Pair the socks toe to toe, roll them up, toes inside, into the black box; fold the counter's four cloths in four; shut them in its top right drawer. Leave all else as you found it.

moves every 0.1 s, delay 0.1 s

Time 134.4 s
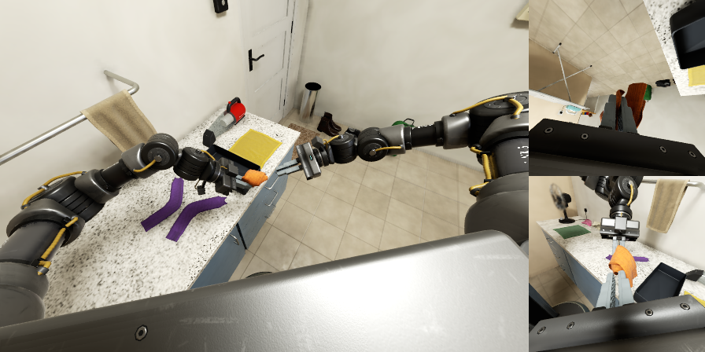C555 R513617335408534483472471592007e624555321 L489632331569571513482500598006e389590291 E490555

B500500493
B500500495
hold
B500500498
B500500496
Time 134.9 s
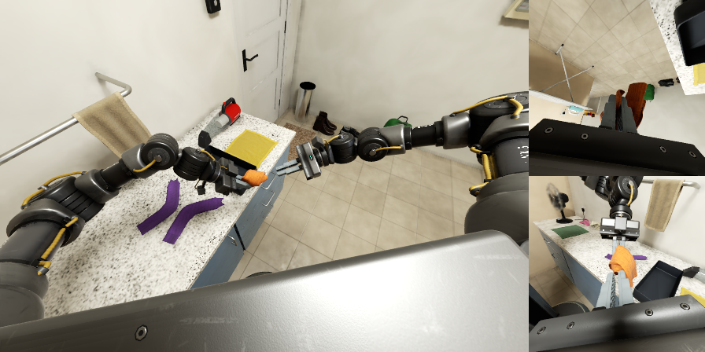C555 R513617335408534483472471592007e624555321 L489632331569571513482500598006e389590291 E490555

B500500493
B500500490
B500500487
B500500485
B500500484
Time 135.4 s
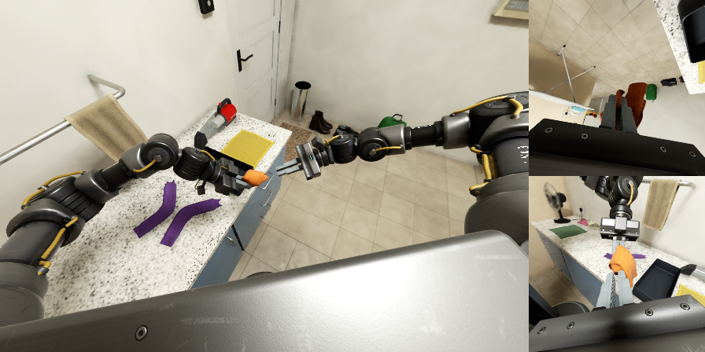C555 R513617335408534483472471592007e624555321 L489632331569571513482500598006e389590291 E490555

B500500484
B500500486
B500500488
B500500491
B500500494
